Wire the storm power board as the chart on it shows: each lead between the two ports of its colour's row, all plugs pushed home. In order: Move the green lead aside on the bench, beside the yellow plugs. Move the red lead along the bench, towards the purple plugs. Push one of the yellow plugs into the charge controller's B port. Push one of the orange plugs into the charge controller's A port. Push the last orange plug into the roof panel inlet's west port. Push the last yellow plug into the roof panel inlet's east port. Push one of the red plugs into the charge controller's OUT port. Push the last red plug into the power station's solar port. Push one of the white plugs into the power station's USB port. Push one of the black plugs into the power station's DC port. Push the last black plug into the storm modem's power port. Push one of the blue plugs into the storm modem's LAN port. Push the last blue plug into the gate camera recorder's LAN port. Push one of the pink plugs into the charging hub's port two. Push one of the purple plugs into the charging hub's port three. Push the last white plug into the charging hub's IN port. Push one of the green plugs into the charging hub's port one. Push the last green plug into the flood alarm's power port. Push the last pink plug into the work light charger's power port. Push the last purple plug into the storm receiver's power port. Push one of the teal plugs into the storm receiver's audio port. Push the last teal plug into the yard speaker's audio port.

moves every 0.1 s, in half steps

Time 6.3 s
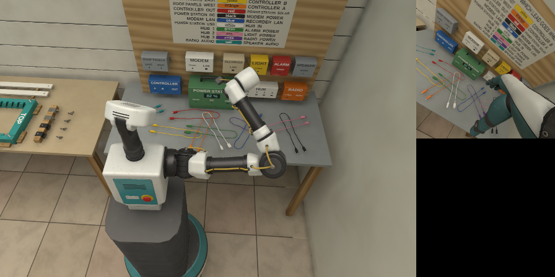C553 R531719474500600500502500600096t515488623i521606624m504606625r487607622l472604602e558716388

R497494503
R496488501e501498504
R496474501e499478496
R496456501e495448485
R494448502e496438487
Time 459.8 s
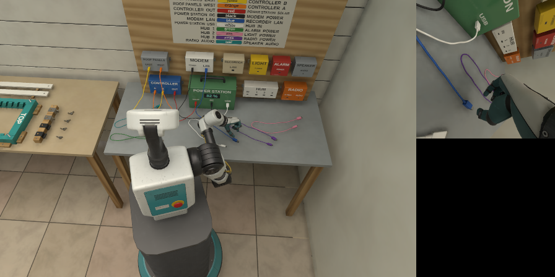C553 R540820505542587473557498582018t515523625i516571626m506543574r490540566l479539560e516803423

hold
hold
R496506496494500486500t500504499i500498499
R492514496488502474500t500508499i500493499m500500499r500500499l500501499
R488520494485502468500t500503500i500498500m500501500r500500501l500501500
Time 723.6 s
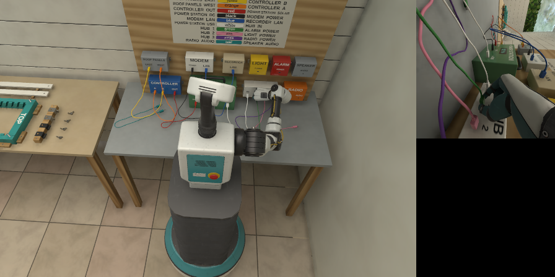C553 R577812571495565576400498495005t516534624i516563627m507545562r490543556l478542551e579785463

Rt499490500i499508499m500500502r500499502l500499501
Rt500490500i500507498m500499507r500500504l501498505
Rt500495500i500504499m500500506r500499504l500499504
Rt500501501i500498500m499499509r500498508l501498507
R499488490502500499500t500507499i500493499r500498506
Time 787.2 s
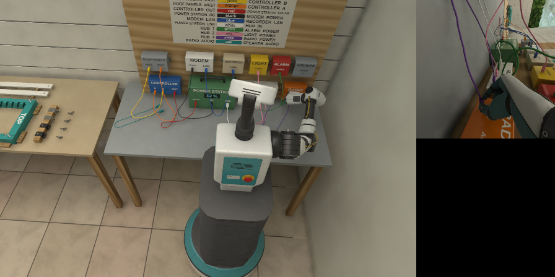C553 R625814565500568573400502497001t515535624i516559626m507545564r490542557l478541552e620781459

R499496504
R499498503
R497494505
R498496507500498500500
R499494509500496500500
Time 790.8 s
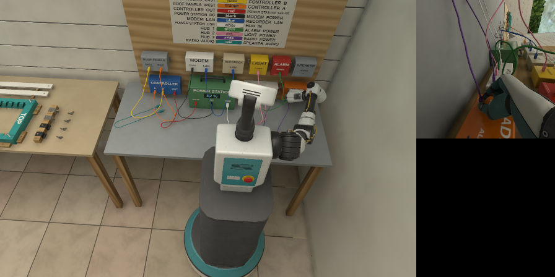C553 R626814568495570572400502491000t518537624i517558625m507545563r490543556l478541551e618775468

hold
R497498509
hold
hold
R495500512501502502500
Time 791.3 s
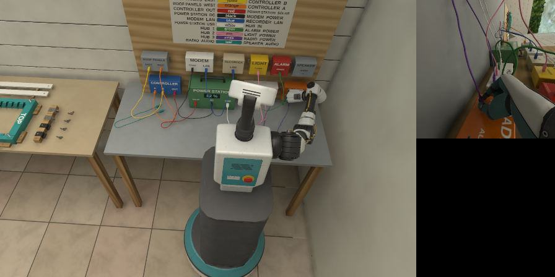C553 R626814568495570572400502491000t518537624i517558626m507545563r490543556l478541551e618775468

R495502512
R493500513502502499500
R495498512
R497496509
R497494509
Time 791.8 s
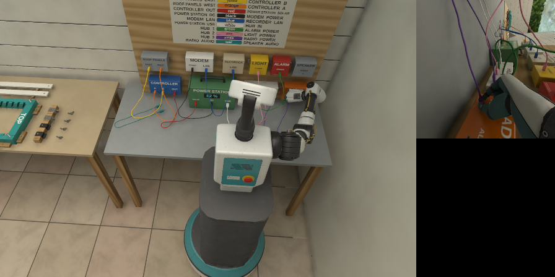C553 R626814569496569572400502492000t519537624i517558626m507545563r490543556l478541551e617775468

R497494511
hold
R497498511
R497500511
hold
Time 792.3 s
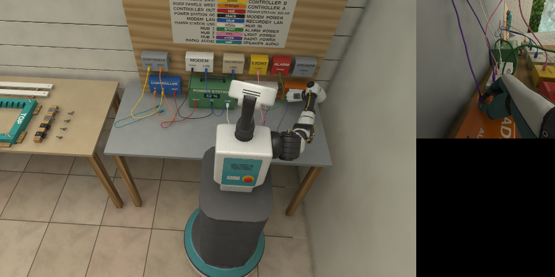C553 R626814569496570572400502492000t519537624i517558626m507545563r490543556l478541551e617774469

R498500513502498499500
hold
hold
hold
R499500503500500500500
hold
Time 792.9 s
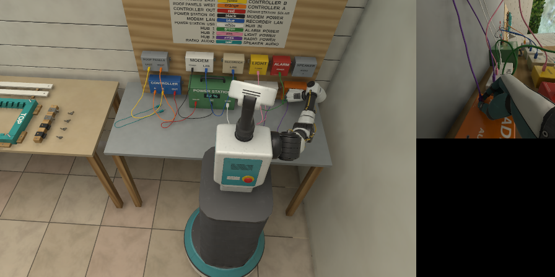C553 R626814569495570572400502491000t519538624i517559626m507545563r490543556l478541551e617773469

hold
R497498505
hold
R498498501500500500500
hold
R498498501
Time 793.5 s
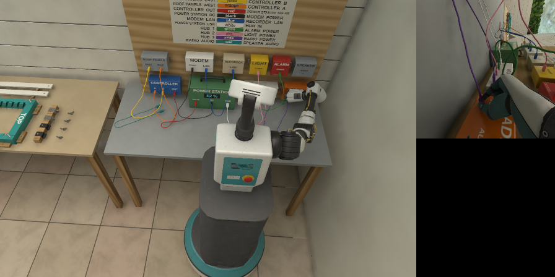C553 R626814569494570571400502490000t519538624i517559626m507545563r490543556l478541551e618774469

hold
hold
R497496499
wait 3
Rt501529487
Rt499519492i503478490m500500502r500499502l500500501
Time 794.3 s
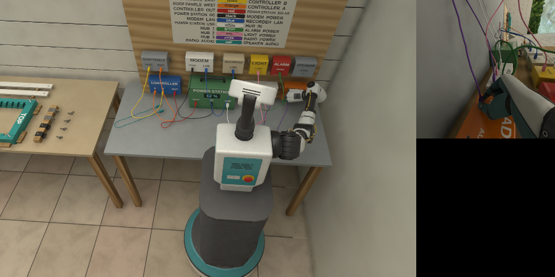C553 R626814569495570571400502490000t518537624i516559626m507545563r490543556l478541551e618774469

Rt497502498i500495497m499500505r500499503l501499503
Rt497491500i498506499m499500508r500498508l501498507
Rt496490501i495508500l500499504
Rt496490501i497508500m500500503
Rt499495500i498504500m500500502r500500502l500500502
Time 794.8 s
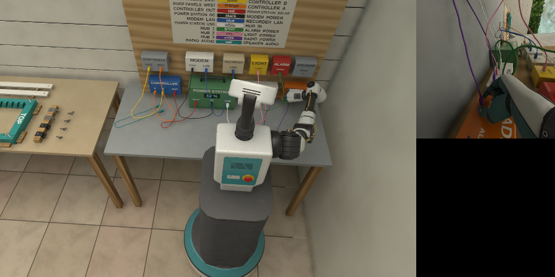C553 R626814569495570571400502491010t516529624i516565625m506544571r490541564l478540557e618774469

Rt500499500i499501500m500500502r500500502
R499494496i500499500
R501486491502502499500
R508474479t500501500m500499501l501500501
R525464452502502499500
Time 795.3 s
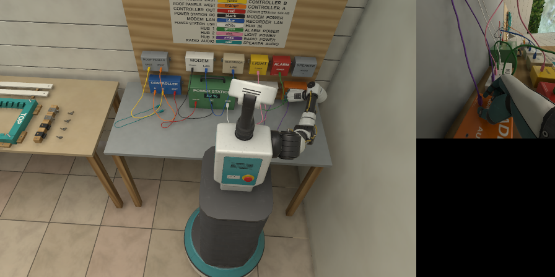C553 R627812568495569572400502491013t515527624i515567625m506544573r490541566l479539559e619776466

R542456426
R552458404
R550458392
R534462387500502500500
R509464388495502497500
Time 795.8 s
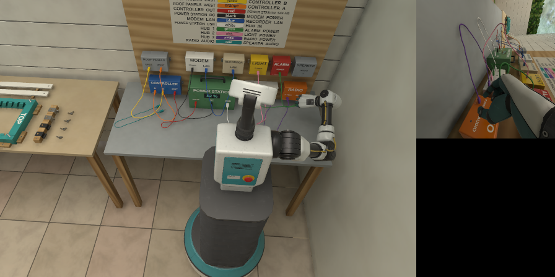C553 R638802545497569572400503493012t515527624i515566625m506543574r490541566l479539560e639775440

R479474400479508492500
R460484418466516485500
R454494439463522482500
R460498454466524483500t500504500i500496500
R470498465472524486500
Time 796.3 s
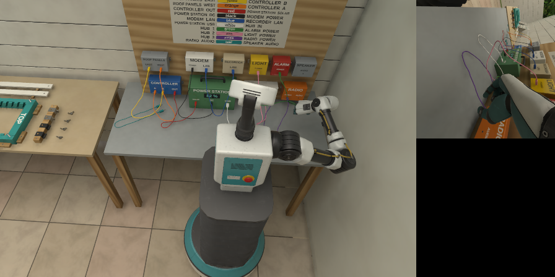C553 R631800525515584553401514505011t515528624i515566625m506543574r490541566l479539560e649767423

R477496474479522488500t500504500i500496500
R486496483t500504500i500495500
Rt500504500
Rt500504500i500495500
R498496501500500500500t500504500i501495500
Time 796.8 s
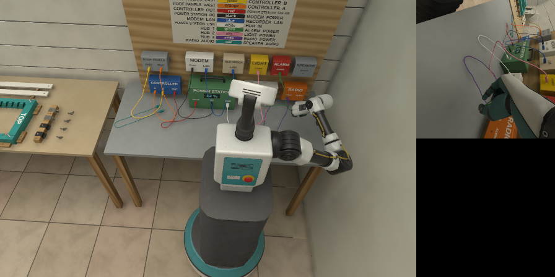C553 R629800521524587543403520513002t515534624i516559625m506543574r490541566l479539560e647770423

Rt500504500i501495500
Rt500504500i501495500
Rt500504500i501495500
Rt500504500i500496500 B500502500
Rt500504500 B499506500
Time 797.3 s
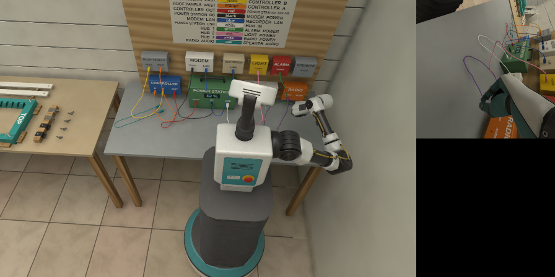C553 R629800521524587543403520513000t515539624i517553626m506543574r490541566l479539560e647770424

Rt500509497i501490496r500500499l500500499 B498511500
Rt501510496i502489496m500500497r500500497l500500497 B496516500
Rt500504498i501494498 B496521500
Rm500500497r500500497l500500497 B495525501
Rm500500497r500500497 B494529501
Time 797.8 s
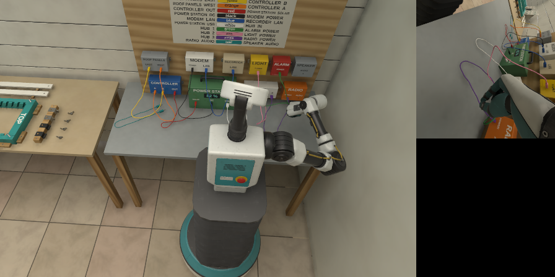C553 R620800520524587543403520513000t515540624i517551625m506543571r490541563l479539557e638770423

Ri501495499l500501498 B493533500
Rr500501498 B493537500
B492541500
Rt501504499i501497499 B490545501
Ri500498499l501500501 B490548501
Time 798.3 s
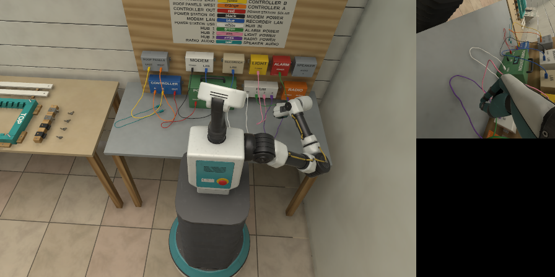C553 R600800517524587543403520512000t515539624i517550625m506543569r490541561l478540555e618770420

Rt500504499m500500501r500500501l501499501 B489551501
Rt500504499i500501500m500500502r500499502l501499502 B489555500
Rt500504499r500499502l500499502 B488558500
Rm500500502r500499502l500500502 B488560500
Rt501513496i502491496r500500501l500500501 B487562501
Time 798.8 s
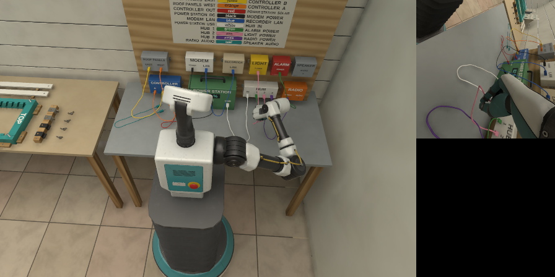C553 R575800513524587543403520512000t515538625i518549625m506543570r490540563l479539557e590770416

Rt503525489i504479489m500500499r500501499l500500499 B487565501
Rt505535483i506470482m500500497r500500497l501500498 B486568501
Rt505534483i505471482r500500497l501501498 B486570501
Rm500500497r500500497l501501498 B485570501
Rt508531484i507473484m500500497r500500497l500501498 B485571501
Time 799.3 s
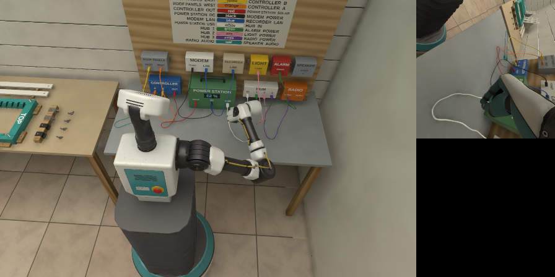C553 R536800508524587543403520512000t510543623i517547624m506543568r490541560l479540555e555770411

Rt507522490i505481490m500500497r500501497l500500498 B485572500
Rt506513494i503489495m500500497r500501497l500500498 B485573500
Rt505504498i502498499m500500497r500501497l500501498 B485572501
Rt503500499i500501500m500501497l500501498 B485573501
Rm500501500r499501500l500501500 B486572501
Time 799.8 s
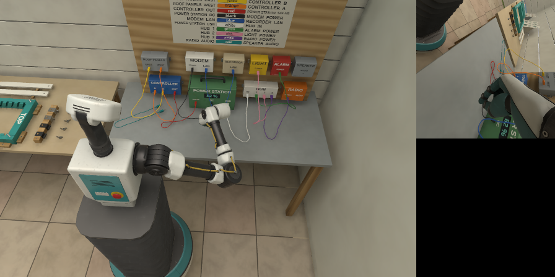C553 R502800503524587543403521512000t512547621i522545624m506544564r490542557l478541552e518770405

Rm500501503r500500502l500500502 B485572501
Rt504497501m500500504r500500503l501499502 B485571501
Rt504497501l501499502 B485571500
Ri500503501m500499502r500500502 B486568500
Rt503497501 B486567501
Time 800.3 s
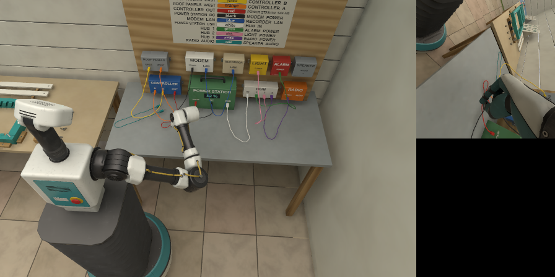C553 R466800497523587543403520512000t510545621i519547624m506544567r490542559l479541554e481770399

Rm500500501l500500501 B487565501
Ri501503501 B487563501
B488560501
B488557501
Rt502492502i499507503m500500506r500499506l500498505 B489554500
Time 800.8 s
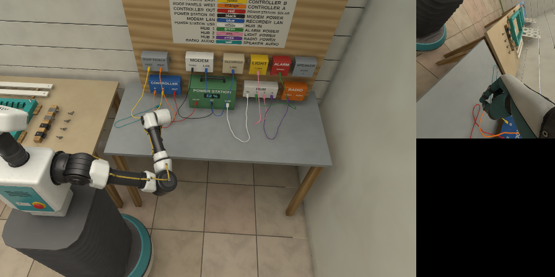C553 R430800492523587543403521511000t510543621i520550625m506544568r490542560l478541555e449770395

B490551500
Rt502495501i499503501m500500505r500499505 B490548500
Rt502498501i499499500 B491544501
B492541501
Ri499498499 B493536500
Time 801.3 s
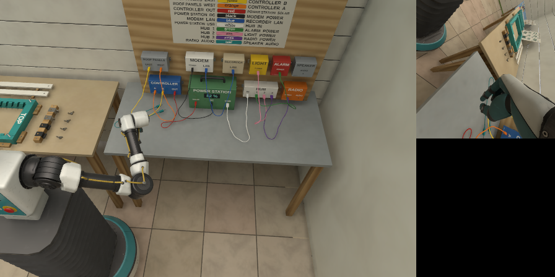C553 R405800488523587544403521511000t513536623i519554627m506544574r490540566l478539560e425770391

Rt501503499i500491497r500500499 B493533500
Rt503516494i503479491m500500497r500500497l501501498 B494528500
Rt504526488i505471484l501501497 B495523500
Rt504523489i506477487m500500497r500500497l501501497 B496519500
Rt504514494i504487493m500500497r500500497l501501497 B497515501
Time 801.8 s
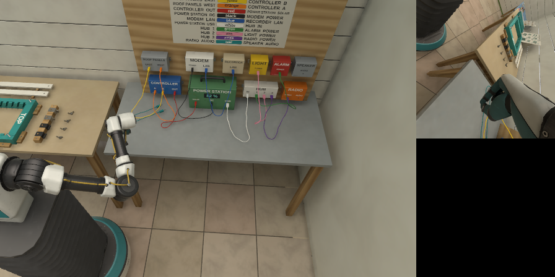C553 R392800486523587543403521511000t512539622i517546624m506544571r490540564l479539557e411770389

Rt503504498i502496498m500500497r500500497 B498511500
Rt503496501i501503501m500500497r500500497l500500498
Ri501503501m500500497r500500497l500500498 B499502500
Rm500500497r499501498
Rt501503499i501497499m500500499r499501500
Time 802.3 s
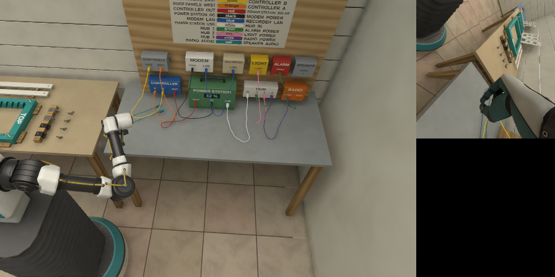C553 R389800485523587543403520511000t514536623i518550625m506544566r490540559l479540554e408770388

Rt502515494i503484493m500500501
Rt504526488i505474485m500501500r500501500l500501500
Rt504523489i506477487m500501498r500501498l500501498
Rt503514494i504486493m500500497r500501497
Rt503505498i503495498m500500497
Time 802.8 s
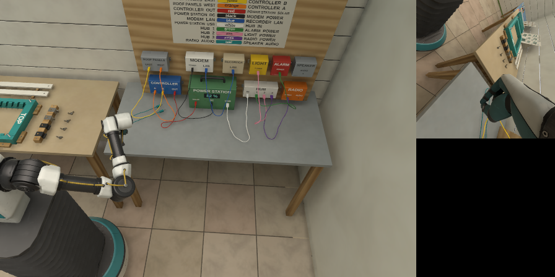C553 R388800485523587543403520511000t512539621i517546624m506545565r490542558l478541552e408770388

Rt502495501i501504501m500500497r500501498l500501498
Ri501504502m500501499l500501499
R497498503m500500502r500500501l500500501
R493504519505506503500t501508497i501491496m500499504r500499503l501499503
R488514539510512505500t503521492i504477488
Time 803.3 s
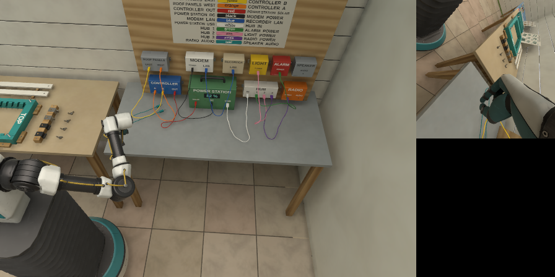C553 R388800486523587544403520512000t514536622i519548625m506544565r490542557l478541552e407772389

R480524560515520508500t504527488i505474483m500500501r500501500l501500500
R474530576519524509500t503518493i503483490m500500497r500501497l500501498
R470534590521528508500t504508497i503492496
R467536599521532508500t504499501i502501501m500500497r500501498l500500498
R459536604521534508500t503494502i500506502m500501498r499501498l500500499
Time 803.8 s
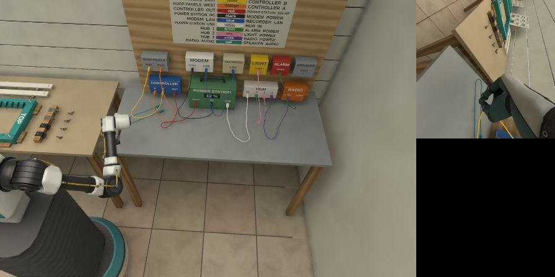C553 R384807504526582551406510532000t512541620i522545623m506544563r490543556l478542551e385791402

R457538602519534507500m500501501r500500501l500500501
R462540592516526504500m500500503r500499503l501499502
R471542577511520501500t502508497i501491496m500499505r500499504l501499503
R479542558508512498500t503521492i503478489m500499503
R485538542504508499500t504527488i504473484m501500500r500500499l500501500
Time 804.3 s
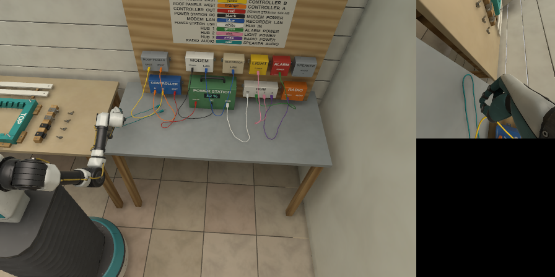C553 R375819528534577553415500553000t513539621i520546623m506544566r490542559l479541553e361796416

R492524523t503517493i502482491m500500497r500501497l500501498
Rt504508497i503491496
Rt505498501i502501501m500500497r500501498l500501498
Rt503493502i499506502m500501498r500501498
Rm500501500r500500501l500499501
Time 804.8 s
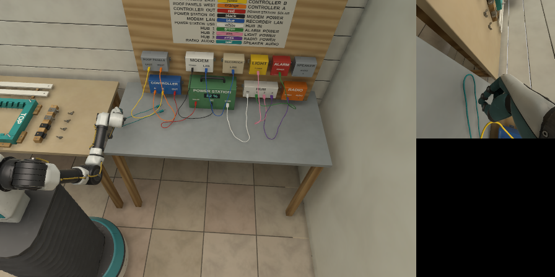C553 R374823531535577554416500555000t512540621i521546624m506544563r490543556l478543551e359795418

Rm500500503r500499502l501498502
Rt502509497i501491496m500499504r500498504l501498503
Rt504522492i504478489r500499502
Rt504527488i504474484m500501500r499500500l500501500
Rt504517493i503483491m500500497r500501497l500501498
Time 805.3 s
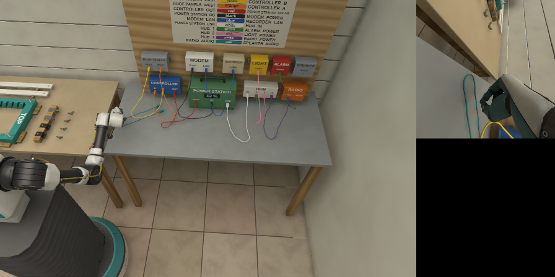C553 R374823531535577554416500555000t510540621i518545623m506544566r490542559l479541553e359795418

Rt505507497i504492496m500500497
R503500503t505497501i502502501m500500497l500501498
R510508514t503493502i500505502m500501498r499501498
R517514522501500498500m500500501r499500501l500500501
R519518524m500500503r500499502l501499502
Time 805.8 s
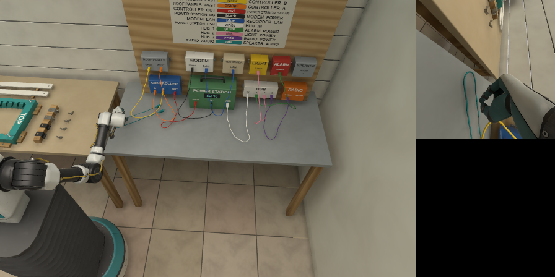C553 R376825534535577554416500555000t513536622i520549625m506545562r490543556l478542551e359794421

R516518520t501505499i500494498m500499505r500499504l501498503
R510520512t502514495i500485493m500500502r500500502l501499501
R504518505t503515495i502485493m500500499r500501499
R503520503t502510497i501490496m500500497r500501497l500501498
R501514504t502500500i501500500m500500497
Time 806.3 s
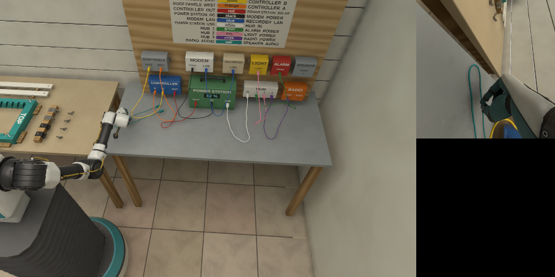C553 R379831537536576554416500555000t512539621i518546624m506544564r490543558l479541553e360791424

Rt502497501i500503501m500501499
R498498499m500500501r500500501l500500501
Rm500500503r500499502l501499502
Rt502504499i501495498m500499504r500499503l501499503
Rt502512497i502488495m500500502r500500501l501500501
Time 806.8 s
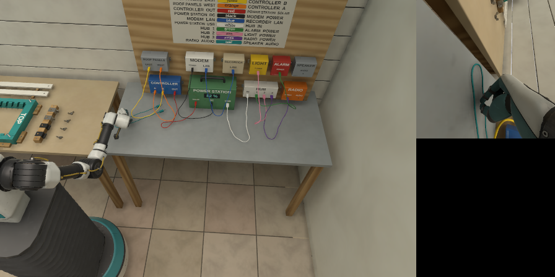C553 R379832538536576554416500555000t514536622i519548625m506544566r490542559l479540553e360791425

Rt502513496i501487494m500500499r500501499l500501499
R498498499t501505499i498496498m500500497r500501497l500501498
R498500499t501496501i496504501m500500497l500501498
R498500499m500500499r500500499l501500500
R499500498m500500502r500499502l500499501
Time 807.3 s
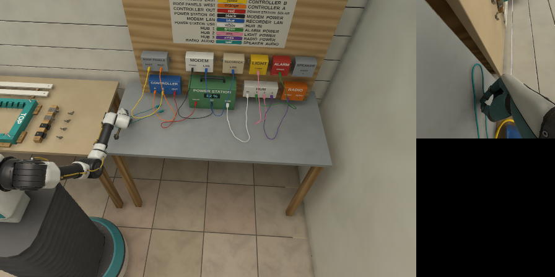C553 R379832538536576554416500555000t513537622i519549625m506544564r490543557l478542552e360791425

Rt501501500i500498500m500500503r500499503l500499503
R499500498t501508497i501491496l500499502
R498500499t502514495i502486493m500501500r500500499l501500500
R498496499t502510497i501490495m500500497r500501497l500501498
Rt502500500i501500500m500500497l500501498
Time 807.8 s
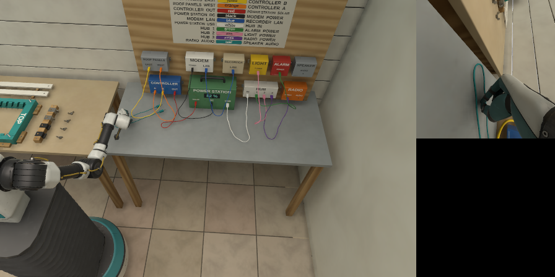C553 R379833538536576554416500555000t512538622i517547623m506545566r490542559l479540554e359791425

Rt502498501i501502501
Ri499502501m500500501r500500501l501500501
Rm500500503r500499502l501499502
Rr500499503
Rt501502500i500499500m500500503l500499502
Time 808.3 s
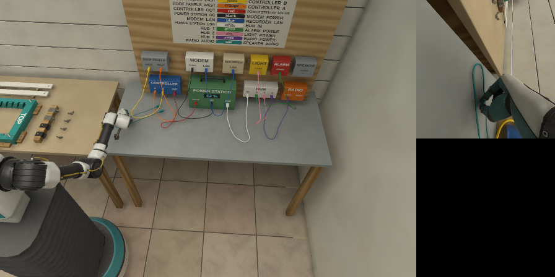C553 R379833538536576554416500555000t514536623i519549625m506544566r490542559l479540554e360791425

R498496486t502508498i501492497l500500501
R499496467501498502500t502514495i502486493m500500499r499500499l500501499
R499498452m500500497r499501498l500501498
R500498450t501504499i501497499r500501497
R498496451t502499501i501501501m500500497l500501498
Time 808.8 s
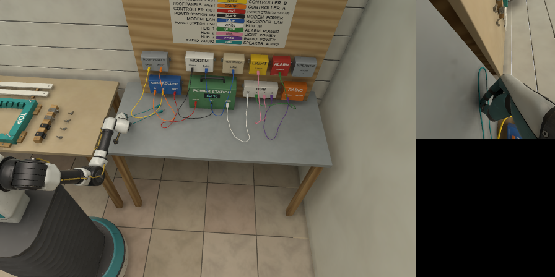C553 R379833530535576554416499554000t513538622i517548624m506544565r490542558l478541553e362795417

R500496450t503505499i502494498m500501500r500500499l501500500
R497498449498500501500t503512496i502486494m500500501
R494500452t503514495i502485493m500501500l501500500
R492498452m500500499r500501499l500500499
R492498450m500500498
